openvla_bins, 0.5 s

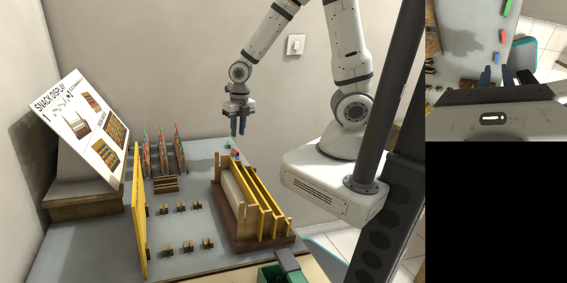R 93 -34 971, 0 90 44, 88 -21 43, 24. Base. Camera 537, 0 -89 -45

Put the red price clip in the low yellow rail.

129 151 184 128 127 128 61 128 128 128
